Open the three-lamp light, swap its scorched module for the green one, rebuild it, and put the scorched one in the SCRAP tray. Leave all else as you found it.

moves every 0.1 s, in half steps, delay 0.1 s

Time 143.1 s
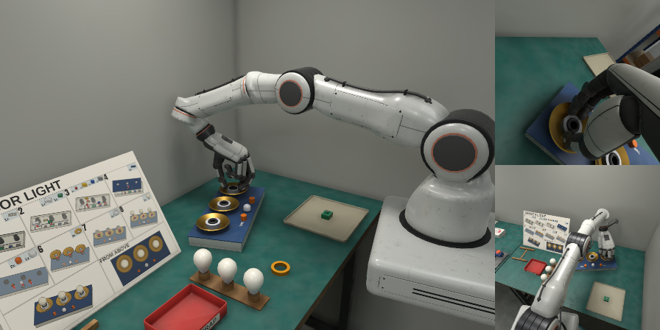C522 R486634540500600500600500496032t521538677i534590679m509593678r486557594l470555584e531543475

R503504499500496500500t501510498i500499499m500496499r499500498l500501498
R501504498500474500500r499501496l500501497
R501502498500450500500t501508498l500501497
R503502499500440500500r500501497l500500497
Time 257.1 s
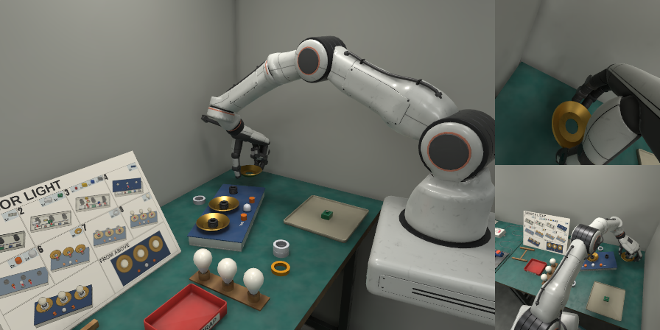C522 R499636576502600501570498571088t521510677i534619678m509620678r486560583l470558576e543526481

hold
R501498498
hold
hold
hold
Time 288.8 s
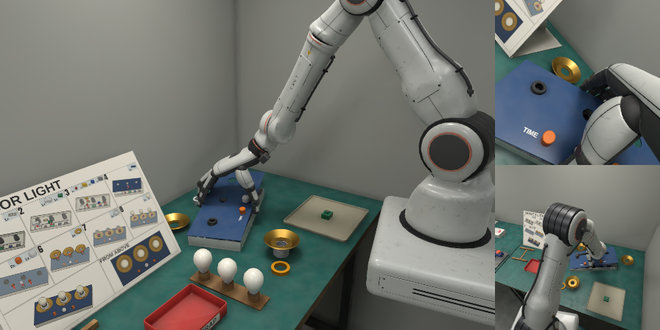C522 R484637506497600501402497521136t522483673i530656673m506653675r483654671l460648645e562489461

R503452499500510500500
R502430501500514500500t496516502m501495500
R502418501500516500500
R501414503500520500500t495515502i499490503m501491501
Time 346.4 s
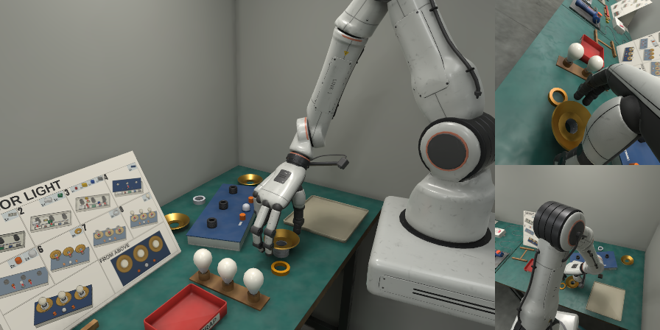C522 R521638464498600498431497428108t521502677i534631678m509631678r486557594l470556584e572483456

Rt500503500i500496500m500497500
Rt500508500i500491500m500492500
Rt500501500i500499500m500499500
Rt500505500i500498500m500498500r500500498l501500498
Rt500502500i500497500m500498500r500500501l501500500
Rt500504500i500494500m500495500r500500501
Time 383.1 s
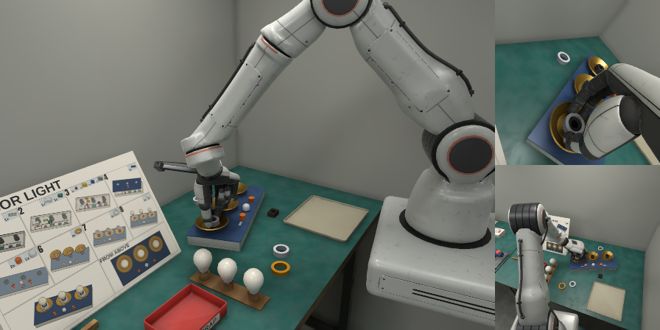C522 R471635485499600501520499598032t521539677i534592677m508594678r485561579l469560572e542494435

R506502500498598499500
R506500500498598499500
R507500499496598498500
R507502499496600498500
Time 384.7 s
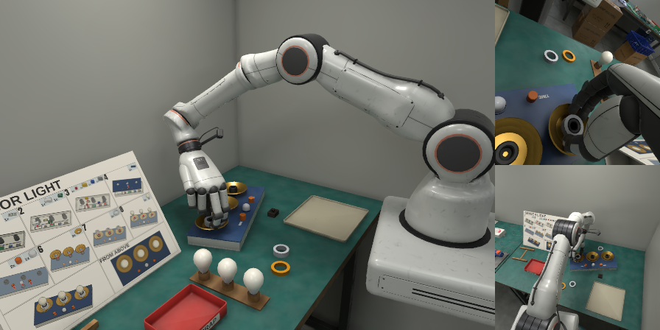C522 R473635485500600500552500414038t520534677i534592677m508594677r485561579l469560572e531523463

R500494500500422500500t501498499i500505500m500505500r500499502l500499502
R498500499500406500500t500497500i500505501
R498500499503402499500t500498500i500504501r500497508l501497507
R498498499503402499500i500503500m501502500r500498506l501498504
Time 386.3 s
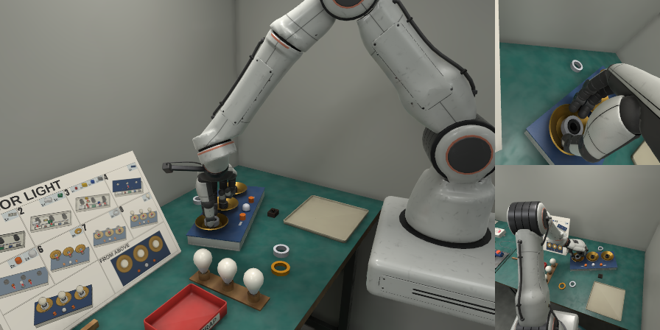C522 R471634485500600500478500598040t522535677i533596678m509596678r486557594l469556585e546491436

R506504496499482502500i500496500m500495500
R503504497i500496500m500495500
Ri500496500m500500499
Ri500496500
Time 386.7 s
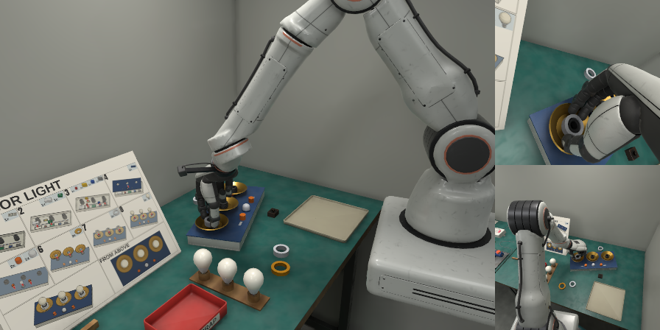C522 R471634485500600500463500593037t521534677i534592678m509592679r486557594l469556585e549488437

Rt501505499i500499500m500496499l501500499
R503500499500506500500t501512498i499496499m500492498r500501497l501500497
R502500501502540501500t502519496i499493498m500489497r500500496l501501496
R503500503500578500500i499492497m500489496r500500496l501501496
R504500502500596500500t501517496i499494498m500491497r500500496l501501496
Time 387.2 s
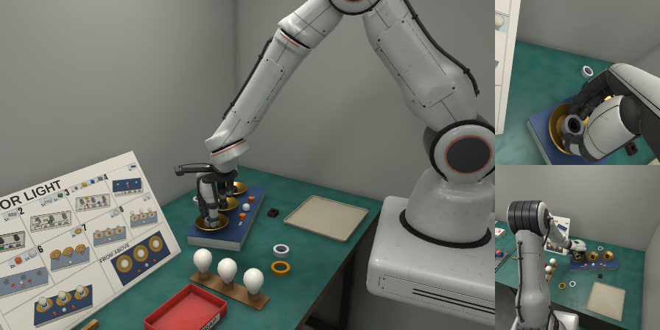C522 R471634485499600500475500597034t521536676i534590678m509592678r486558591l470556582e547490436

R503500499499598497500t501519496i499494498m500490497r500500496l501501497
R503500499499598497500r500501496l500501497
R504500500498598499500r500501496l500501497
R504500500500598500500t502517496m499489496r500501496l500501497
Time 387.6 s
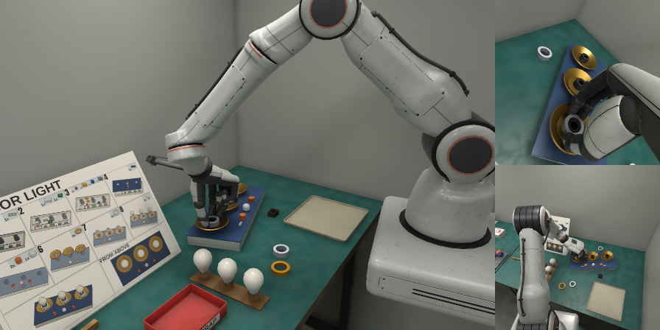C522 R471635486500600501547500588033t521537677i534590678m509592678r486558586l470557578e536500436

R504500500498596499500
R504500500498598499500i498493498r499501497l500501497
R504500500497600501500
R503500497497598501500t500517496r499502498
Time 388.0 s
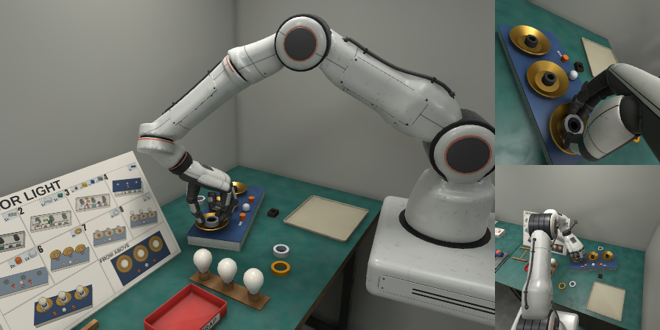C522 R472635486500600501594499533033t522537677i534590678m509592678r486559582l469559574e527515444

R503498497497598501500
R503498497497596501500
R503498497497598501500
R503498497497596501500
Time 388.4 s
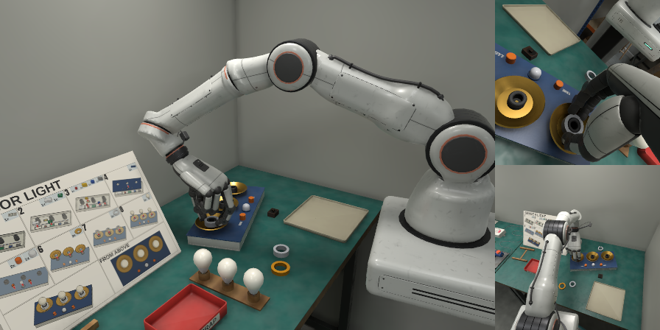C522 R473635486501600501592500460033t522537677i533591678m509592678r486560580l469559573e525526455

R503498497497590503500t499513497i499494498m500492497r500501499
R503498497498556504500t500505499i500498499m500497499
R503496499498520504500t500499500i500501500m500501500r500499500
R501494498i500502500m500502500r500499500
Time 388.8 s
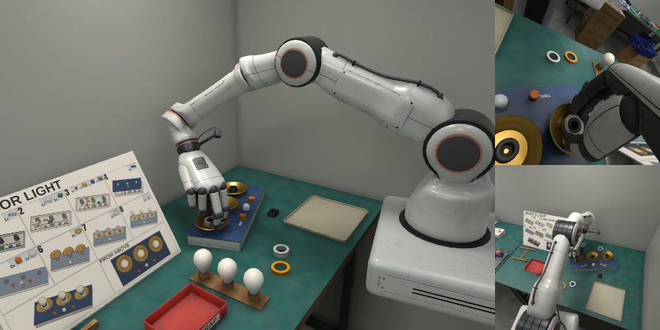C522 R473635485501600501552500414034t522536677i533590677m509592678r486561580l469559573e530524463

R503492499499492502500t500499500i500503500m500502500
R502492501500456500500t500499500i500503500m500503500
R501496503500420500500t500496500i500507501m500507500r500500502l500499502
R498500499500404500500t499497500r500499503
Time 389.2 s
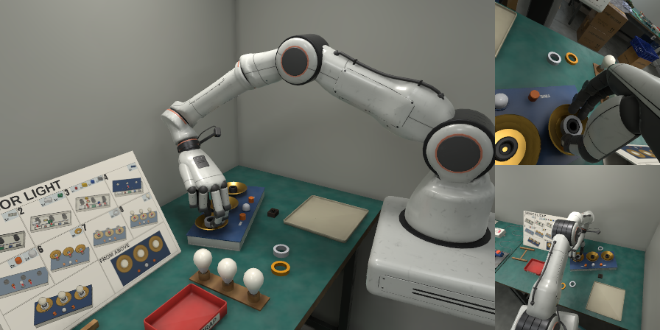C522 R473634486500600500562500421039t522534677i534594677m509594678r486560580l469559573e530524462

R500500500503402499500t499500500i500504500r500498508l501497507
R499498502503402499500r500499506l501499504
R499498502503400499500i500501500r500499504l500499503
R500500500503400499500r500500503l500500502
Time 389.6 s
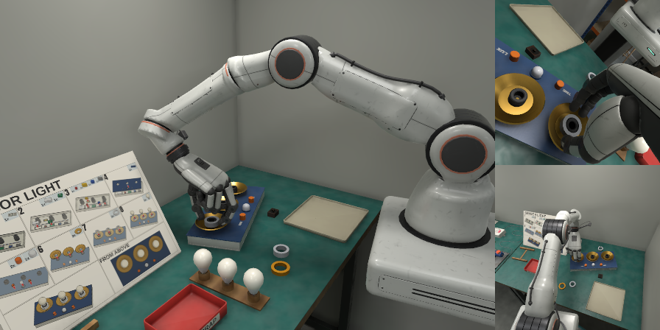C522 R472634486499600499598501482046t522532677i533599678m509600678r486558587l469556578e525523452

R500498500503402499500r500500503
R500498500503402499500r500500503l501500502
R500498500504400500500r500500503l501500502
R500498500504400500500r500500503l501500502
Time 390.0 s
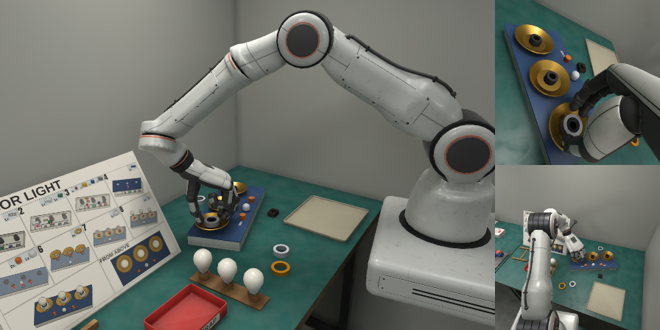C522 R472634486500600499584501554045t522534677i533600678m509600678r486558590l469556581e529510441

R501498498503402499500l500500502
R501498498502402501500l500500502
R500498500502402501500t500503500i500497500m500497500l501499502
R501498498502402501500t500505500i500495500m500495500
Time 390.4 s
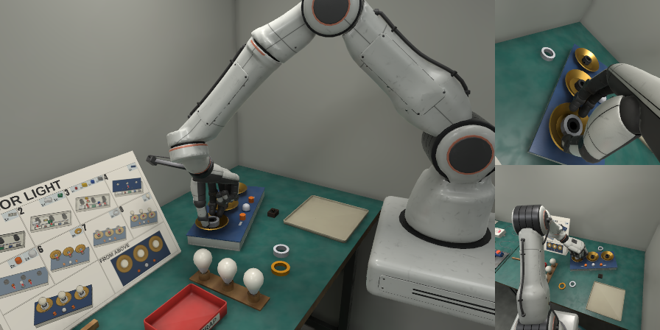C522 R471634486500600500524500597045t522533677i533599678m509600678r486558593l469556583e540496436

R502498496501408503500t500506500i500495500m500495500
R504502495499444502500t499500500i500495500m500495500
R506506496i500495500m500495500
Ri500495500m500499500
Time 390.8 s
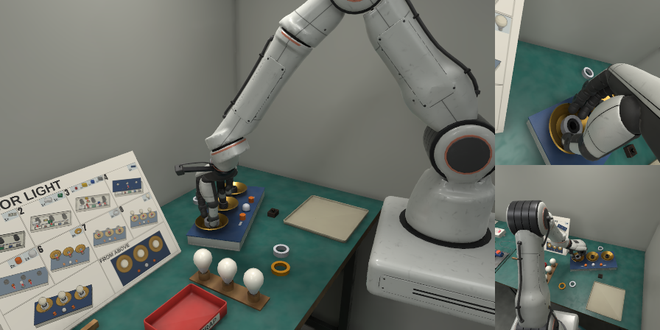C522 R471634485501600500464500593036t522536677i533593678m509594678r486558594l470555585e549488437

R503502499i500498500
R503502499500498500500t500509498i500497499m500496498r500500499l500500499
Rt501516496i499495498m500492497r500500496l500500496
Rt501521495i499492497m500490496l501500496
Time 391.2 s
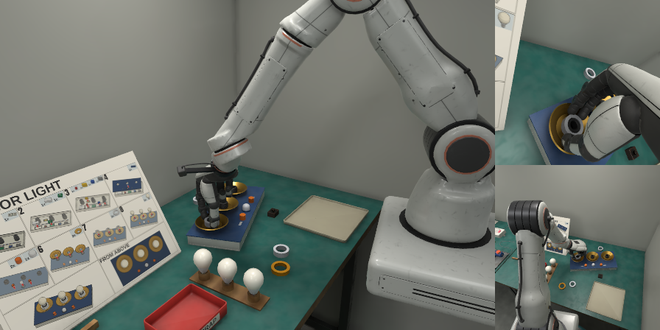C522 R471635485500600500463500593035t522536677i534591678m509594678r486558593l470555584e549488437

R503498499500508500500r500500496l501501496
R501498503502542501500t501516496i499493498m500491497r500500496l501501496
R501498503502578501500t501512498i499494499m500493498r500500496
R501498503500594500500t501514497r500501496l500501497
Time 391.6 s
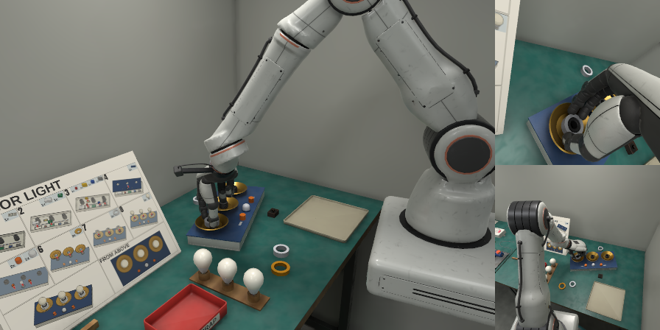C522 R471635485500600500476500597033t522537676i534590678m509593678r486557588l470556579e547490436

R504500502498596499500t501516496i499494498m499492497r500501496l500501497
R504500500498598499500t502519496i499493498m499491497r499501496l500501497
R504500500498598499500m499490497r499501496l500501497
R504498500498598499500
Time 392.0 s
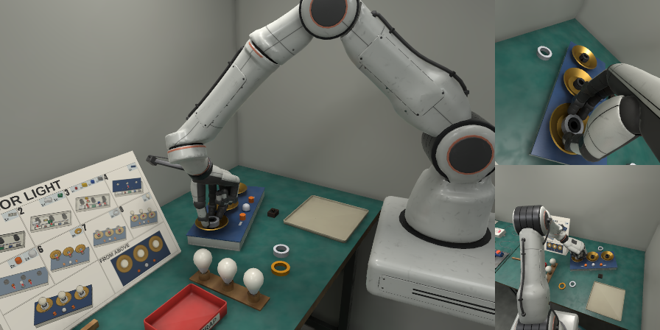C522 R471635486499600500547500588033t521538676i534590678m509593678r486558583l470558575e536500436

R504500500498598499500t502518495i498492497r500502498l500501498
R504500500498598499500
R504500500498598499500
R504498500498598499500r499502499
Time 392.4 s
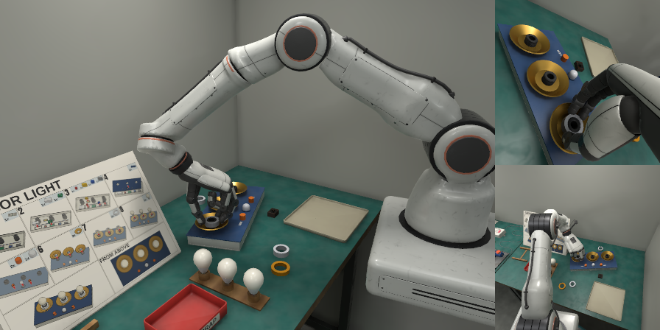C522 R472635486500600501594500533033t523538677i533591678m508593678r486560580l469559572e527515444

R504498500497596501500
R503498497497596501500
R503498497497596501500
R503498497499596502500
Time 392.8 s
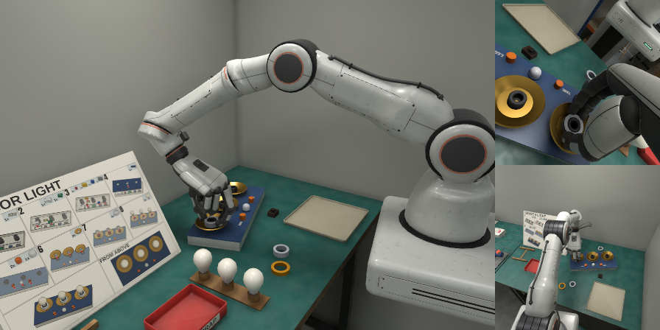C522 R473635486501600501592500460033t523538676i533591677m508592678r485561579l469559572e525526455

R505496498499590502500t499514497i499493499m500493498
R503496497497556503500t500505499i500498499m500498499
Rt501500500i500501500m500501500
R503494499t501500500i500502500m500502500
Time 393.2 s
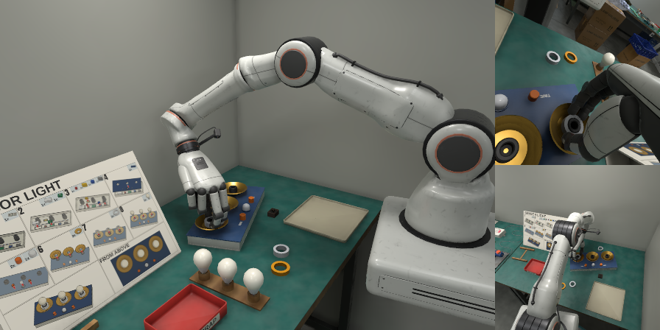C522 R473635485501600500552500414033t522536677i533590678m508592678r485561579l469559572e530525463

R503492499501492503500t501499500i500503500m500502500
R504492502501458503500t500499500i500503500m500503500
R502496501500420500500t500496500i500506500m500506500r500499502l500499502
R499500502501404498500t499497500i500506501r500500505
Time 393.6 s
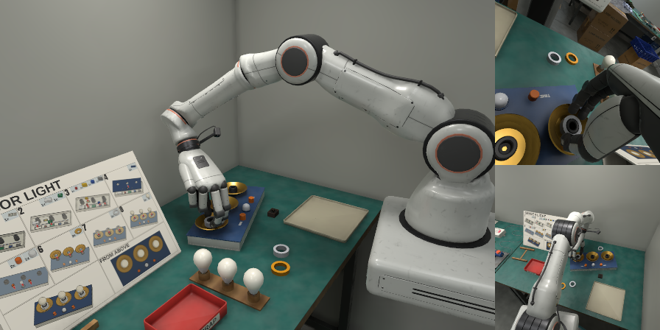C522 R473634485499600500562500421038t524535677i533593677m508595678r485561579l469559572e530524462

R499502502503402499500t498499500r500499506l500499506
R499500502503402499500i500502500r501495507l502496506
R500498500503400499500i500502500m501501500r501496506l501498507
R500498500503400499500i500501500r500499506l501499506
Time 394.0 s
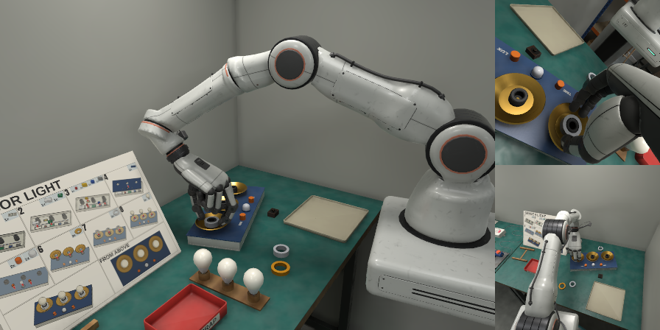C522 R472634486499600499598501483045t522533677i533599678m508599678r486559586l469557578e525523452

R500498500503400499500r499501505
R499498502503400499500r500500503
R498498499504402500500t499499500r500500502l501500501
R498498499504400502500
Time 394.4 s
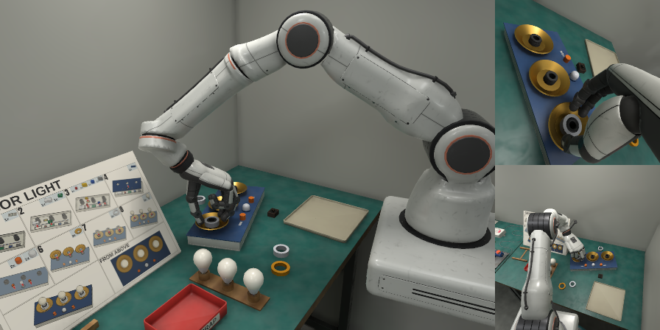C522 R472634486500600499584501554045t522533677i533599678m509600678r486557593l469555584e529510441

R501498498502400501500
R501498498502402501500
R500498500502404501500t500503500i500498500m500497500
R501498498502402501500t500505500i500495500m500495500
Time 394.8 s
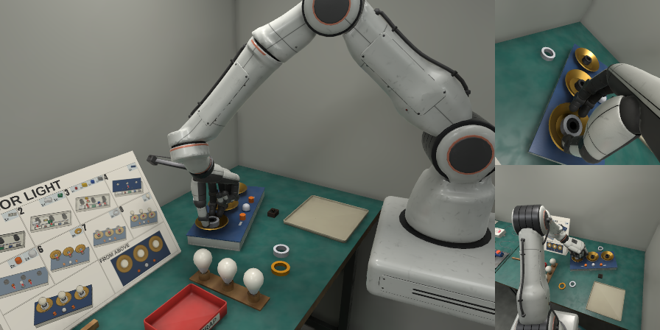C522 R471634486500600500524500597045t521533677i533599678m509600678r486557594l470555584e540496436

R502498496502408501500t500505500m500495500
R504502495499444502500t500499500i500495500m500495500
R506506496499480502500t499499500i500495500m500495500
Ri500495500m500495500
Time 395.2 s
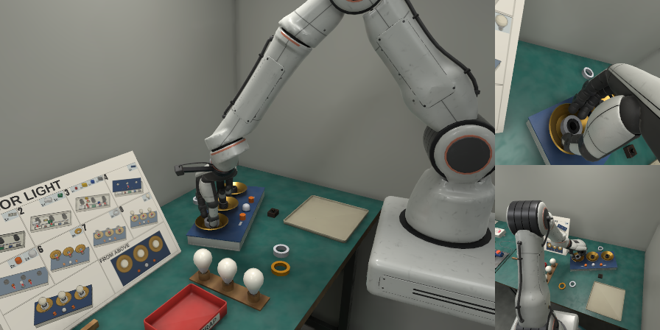C522 R471634485501600500464500593037t522536677i533594678m509594678r486557594l470555584e549488437

Rt500505499i500499499m500499499
Rt501512497i500497498m499496498r500500497l500500498
Rt501519496i499494498m499493497r500500496l501500496
R501500498t501520495i499492498m499491497r500500496
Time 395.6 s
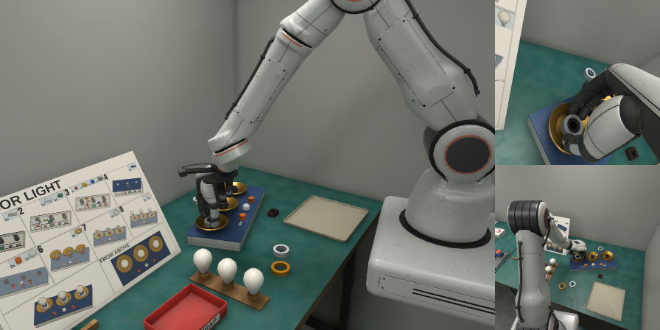C522 R471635485500600500463500593035t522536676i534592677m509593678r486557593l470555584e549488437

Rr500500496l501501496
R501500503500522500500t502517496r500500496l501501496
R500500504500562500500t502518496r500501496
R501500503500590500500r500501496l500501497
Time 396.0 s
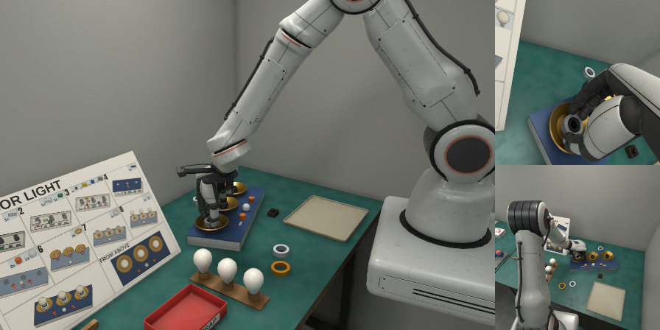C522 R471635485500600500469500595033t521537676i534591677m508592678r486557588l470556578e548489437

R502500501500598500500r500501496l500501497
R504500502500598500500
R504500502498598499500r499501497l500501497
R504500500498598499500
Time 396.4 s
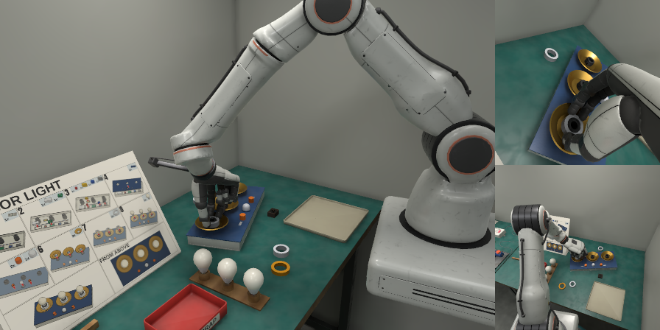C522 R471635486499600501538500592033t522537676i534590677m508592678r486558583l470558575e537499436

R504500500498596499500r499502498l500501498
R504500500498598499500
R504500500498600499500
R504500500498598499500r500502499l500501500
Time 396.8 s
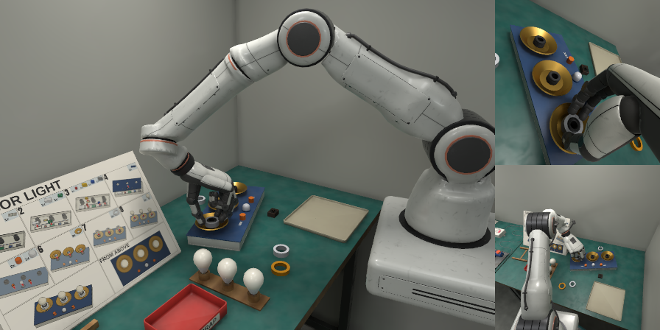C522 R472635486500600501591500542033t522537676i534590677m508592678r486560580l469559572e528513442

R504500500497596501500
R505500498497600501500
R505498498497600501500
R503498497497598503500
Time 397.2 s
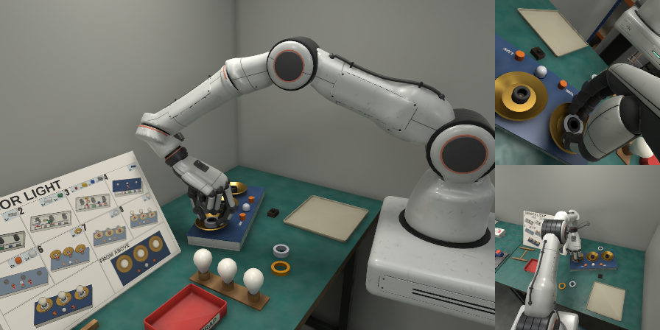C522 R472635486501600502595500469033t522537677i534590677m508592678r486561580l469560572e525525453

R503498497497598503500
R503498497497576503500t500509498i499496499m500496498
R503498497497536503500t500501500i500501500m500500501
R503496497t500499500m500501500
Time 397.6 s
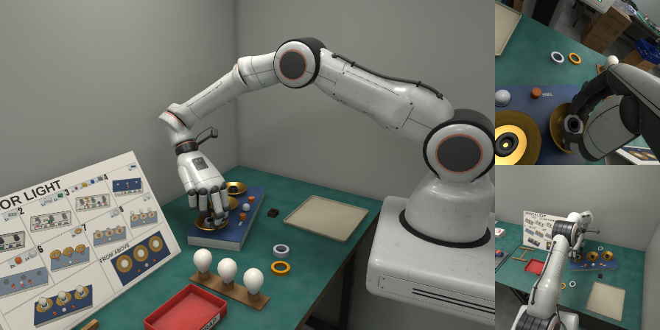C522 R473635486501600501555500416033t522537677i534590677m508592678r486561580l469560572e530525463

R503492499t500499500i500502500m500502500
R502492501499478502500t500499499i500503500m500503499
R502494501500438500500t500499500i500503500m500503500
R500498500500410500500t500497500i500506500m500506500r500497504l501497503
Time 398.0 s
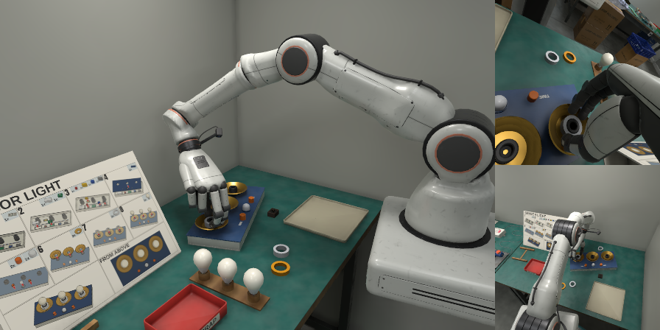C522 R473634486500600500556500417037t522535677i534593677m508594678r486561580l469560572e530524463

R498500499503402499500t500498500i500506500r500498504l500498504
R499498502503402499500t499499500r500497509l501497508
R499498502503404499500m501501500l501499505
R499498502503402499500r500500505
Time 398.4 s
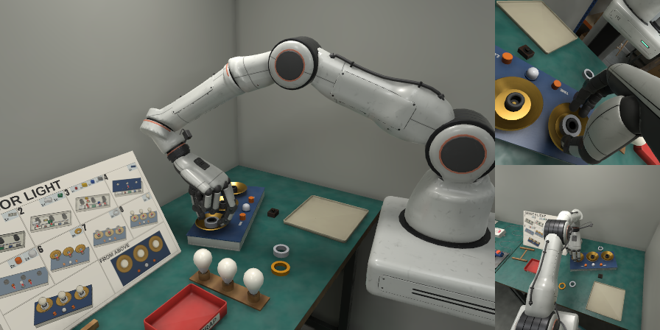C522 R473634486499600499597501474046t522532677i534599677m508600678r486559585l469557577e526523453

R500498500503402499500i500501501r500500503l501500502
R498498499503402499500r500500503l500500502
R498498499503402499500r500500503l500500502
R500498500503402499500r500499502l500500503
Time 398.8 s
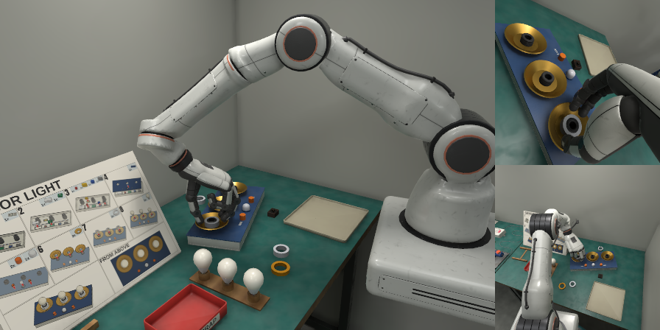C522 R472634486499600499588501547045t521533677i534599678m509600677r486558591l470556581e528512442

R500498500504400500500
R501498498502400501500
R499498497502402501500l501499501
R500498500502402501500t500505500i500495500m500496501
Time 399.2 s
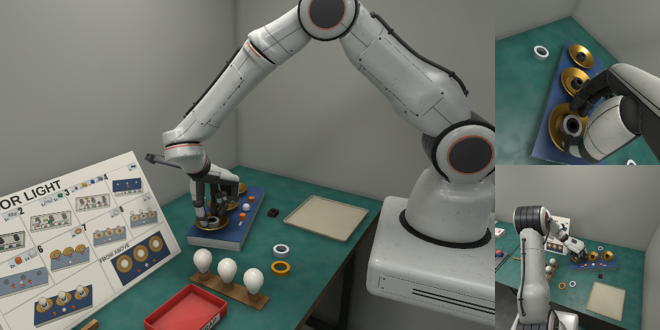C522 R472634486501600500533500594045t521533677i533599678m509600677r486557593l469556584e538498436

R501498498501402503500
R502500496499424502500t500505500i500495500m500495500
R504504495499466502500t500499500i500494500m500494500
R503506499i500495500m500494500
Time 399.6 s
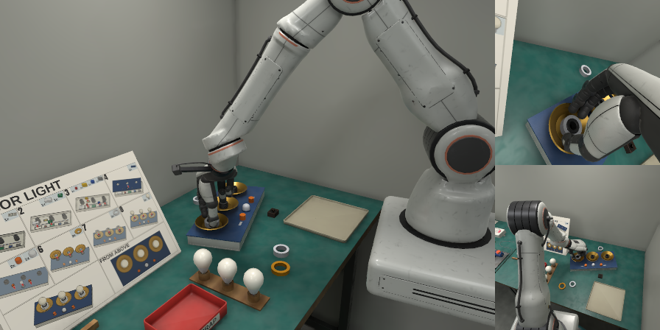C522 R471634485501600500466500594037t522537677i533594678m509595678r486557594l470555585e549489437

Ri500494500m500499500
Rt500508498i500498499m499498498l500500499
Rt501516497i499496498m499495497r500500496l501500496
Rt502521495i499493497m499491497
